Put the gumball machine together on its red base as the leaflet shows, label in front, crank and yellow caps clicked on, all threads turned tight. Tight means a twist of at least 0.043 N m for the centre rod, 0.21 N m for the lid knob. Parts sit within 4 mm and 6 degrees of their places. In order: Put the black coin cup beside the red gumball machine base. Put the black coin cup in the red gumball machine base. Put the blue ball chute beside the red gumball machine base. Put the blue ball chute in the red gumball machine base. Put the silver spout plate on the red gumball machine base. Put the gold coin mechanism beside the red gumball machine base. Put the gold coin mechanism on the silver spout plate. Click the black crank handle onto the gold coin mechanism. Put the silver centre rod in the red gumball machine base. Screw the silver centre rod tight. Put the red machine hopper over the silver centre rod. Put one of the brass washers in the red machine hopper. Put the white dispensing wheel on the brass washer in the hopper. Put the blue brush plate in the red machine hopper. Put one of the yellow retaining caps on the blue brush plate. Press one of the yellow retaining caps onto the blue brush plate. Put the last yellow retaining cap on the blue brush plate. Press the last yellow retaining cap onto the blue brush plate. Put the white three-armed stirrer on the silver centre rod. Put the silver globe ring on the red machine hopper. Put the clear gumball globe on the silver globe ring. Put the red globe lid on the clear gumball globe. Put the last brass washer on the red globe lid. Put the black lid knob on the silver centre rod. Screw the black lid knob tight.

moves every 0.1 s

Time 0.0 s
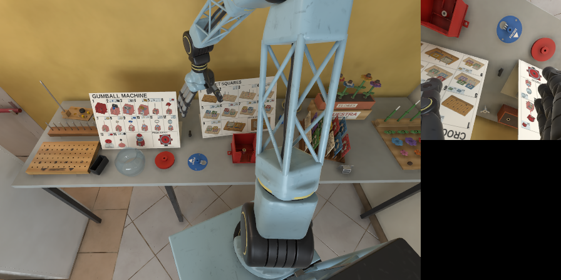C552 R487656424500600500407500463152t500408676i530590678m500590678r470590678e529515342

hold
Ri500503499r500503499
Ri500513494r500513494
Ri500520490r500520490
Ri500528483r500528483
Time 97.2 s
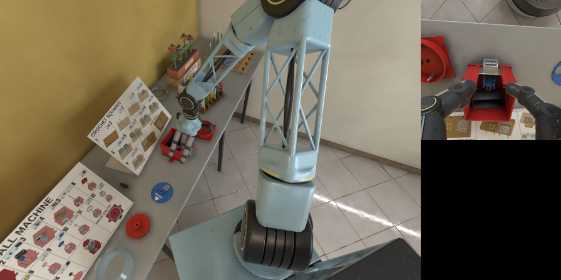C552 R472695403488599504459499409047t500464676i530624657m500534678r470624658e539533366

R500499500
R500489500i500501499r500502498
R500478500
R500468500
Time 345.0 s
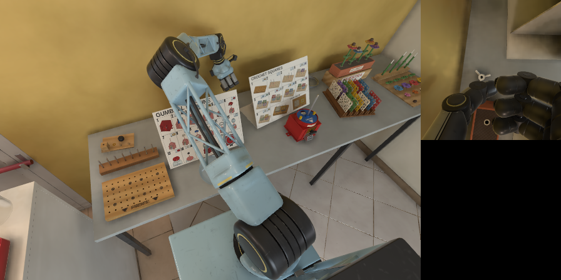C552 R521690496529595511546496411000t500500676i530514632m500515632r470514632e471585383

R496544509
R495538508
R495530507
R497517504
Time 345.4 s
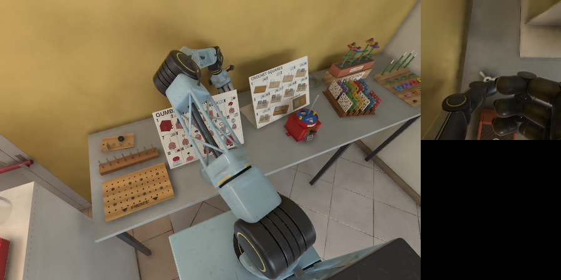C552 R519706499529595511546496412000t500500676i530514632m500515632r470514632e472596388

R500506501
hold
hold
R499507501
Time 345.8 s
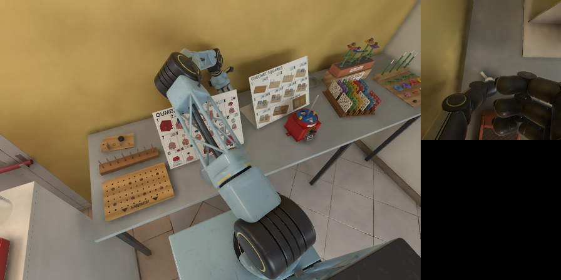C552 R519707500529595512547497412000t500500676i530514632m500515632r470514632e472597388

R498515501
R499520501
R500519501
R501515501
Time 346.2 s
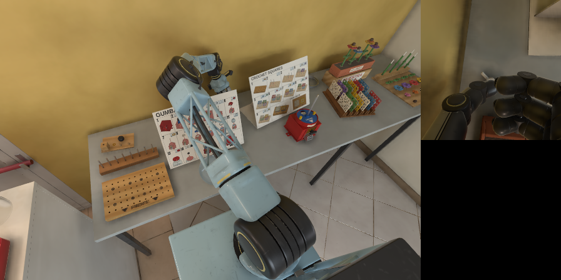C552 R518714500529595511546496412000t500500676i530514632m500515632r470514632e473601389

R501511501
R501507501
hold
hold
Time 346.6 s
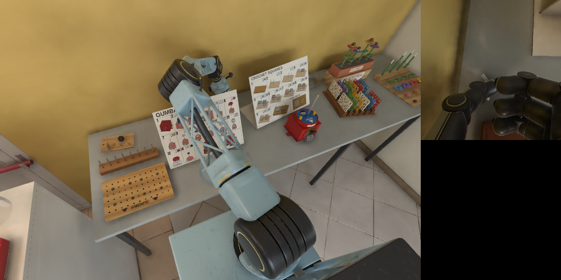C552 R519717501529595512547497412000t500500676i530514632m500515632r470514632e473604390

hold
hold
R500502500
R500503500
R500503500
